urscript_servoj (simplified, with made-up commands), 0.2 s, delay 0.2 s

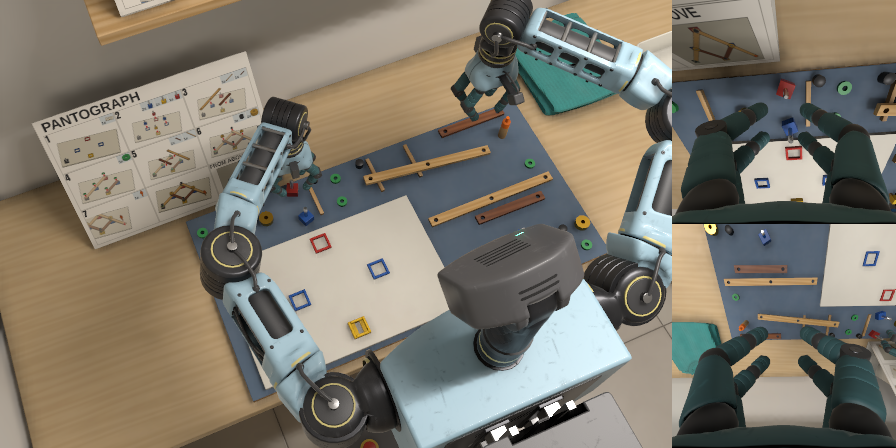R joints 126 45 -109 90 -65 97 133, 490 -227 1123, 0 0 -100, 0 100 0, 32, tips 19 -24 131, 19 24 131, -19 24 131, -19 -24 131. L joints 92 18 -102 61 -82 81 -53, 585 117 919, 0 0 -100, -9 -100 0, 32, tips 19 24 131, 19 -24 131, -19 -24 131, -19 25 131. Torso joints 691. Base. Camera -139 309 2242, 41 -16 -90, -39 -92 -1
right: servoj([2.1997, 0.7846, -1.9081, 1.5775, -1.1378, 1.6917, 2.3152])
right: rq_move(181)
right: set_thumb([0.019, -0.024, 0.131])
right: set_index([0.019, 0.024, 0.131])
right: set_middle([-0.019, 0.024, 0.131])
right: set_ring([-0.019, -0.024, 0.131])
left: servoj([1.6140, 0.3193, -1.7868, 1.0633, -1.4398, 1.4151, -0.9287])
left: rq_move(182)
left: set_thumb([0.019, 0.024, 0.131])
left: set_index([0.019, -0.024, 0.131])
left: set_middle([-0.019, -0.024, 0.131])
left: set_ring([-0.019, 0.025, 0.131])
set_torso([0.691])
set_base([0.000, 0.000, 0.0000])

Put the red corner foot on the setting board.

left: servoj([1.5945, 0.3144, -1.7783, 1.0359, -1.4534, 1.4123, -1.2627])
left: rq_move(181)
left: set_index([0.019, -0.025, 0.131])
left: set_middle([-0.019, -0.025, 0.131])
set_base([0.000, 0.000, 0.0001])
